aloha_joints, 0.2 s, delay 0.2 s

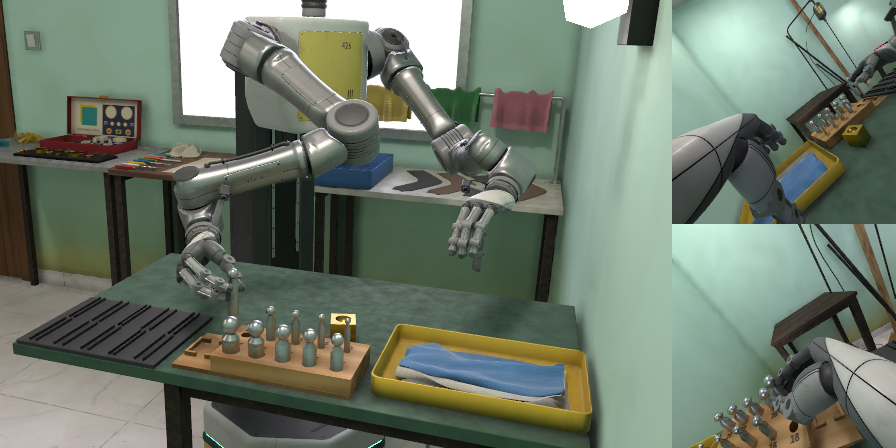R joints 71 8 135 116 15 -88 -28, 504 -575 895, 92 14 -37, 15 -99 -1, 11, tips 17 38 134, 26 65 136, 7 66 135, -11 47 60. L joints 53 1 -34 65 69 -46 -39, 716 -213 927, 13 -48 -87, -24 84 -49, 93, tips 10 4 133, 25 -106 136, 6 -106 136, -11 -107 132. Torso joints 767. Base. Camera 1356 -1152 1303, -69 66 -28, 69 73 2
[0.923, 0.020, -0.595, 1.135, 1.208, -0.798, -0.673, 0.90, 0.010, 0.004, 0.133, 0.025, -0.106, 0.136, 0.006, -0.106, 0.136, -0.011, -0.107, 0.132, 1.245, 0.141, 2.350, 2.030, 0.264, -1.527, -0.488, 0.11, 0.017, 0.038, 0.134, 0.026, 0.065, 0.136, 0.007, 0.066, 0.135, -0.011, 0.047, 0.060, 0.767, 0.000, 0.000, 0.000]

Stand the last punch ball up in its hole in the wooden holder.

[0.923, 0.020, -0.595, 1.136, 1.207, -0.798, -0.672, 0.91, 0.010, 0.004, 0.133, 0.025, -0.106, 0.136, 0.006, -0.106, 0.136, -0.011, -0.107, 0.132, 1.229, 0.115, 2.377, 1.962, 0.334, -1.496, -0.523, 0.00, 0.018, 0.070, 0.120, 0.023, 0.048, 0.129, 0.006, 0.050, 0.128, -0.011, 0.046, 0.060, 0.767, 0.000, 0.000, 0.000]
